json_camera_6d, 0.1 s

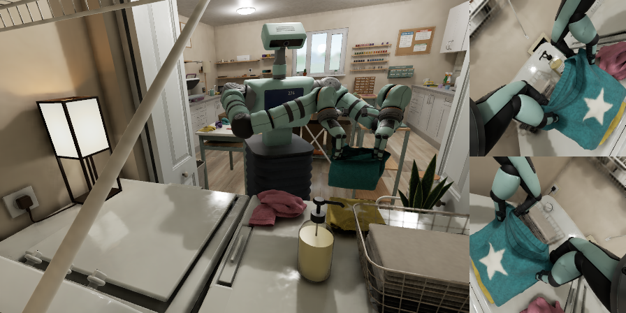R 325 -4 726, 7 97 25, -1 25 -97, 3, tips 12 26 105, 18 41 105, 4 41 106. L 438 0 697, -2 97 26, 54 -21 81, 0, tips 12 -29 105, 19 -40 105, 6 -40 105. Base. Camera 470, -6 -93 -35
{"right": {"position": [0.325, -0.004, 0.726], "rotation": [0.997, -0.065, -0.031, -0.014, 0.248, -0.969], "gripper": 0.003, "thumb": [0.012, 0.026, 0.105], "index": [0.018, 0.041, 0.105], "middle": [0.004, 0.041, 0.106]}, "left": {"position": [0.438, 0.000, 0.697], "rotation": [-0.839, -0.155, 0.521, 0.544, -0.206, 0.814], "gripper": 0.000, "thumb": [0.012, -0.029, 0.105], "index": [0.019, -0.040, 0.105], "middle": [0.006, -0.040, 0.105]}, "base": [0.000, 0.000, 0.000]}

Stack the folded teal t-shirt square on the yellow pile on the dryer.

{"right": {"position": [0.332, 0.004, 0.729], "rotation": [0.996, -0.049, -0.072, -0.057, 0.250, -0.966], "gripper": 0.000, "thumb": [0.016, 0.053, 0.094], "index": [0.015, 0.024, 0.096], "middle": [0.004, 0.033, 0.100]}, "left": {"position": [0.443, 0.010, 0.694], "rotation": [-0.815, -0.175, 0.552, 0.579, -0.206, 0.789], "gripper": 0.000, "thumb": [0.016, -0.056, 0.093], "index": [0.015, -0.023, 0.096], "middle": [0.004, -0.032, 0.101]}, "base": [0.000, 0.000, 0.000]}
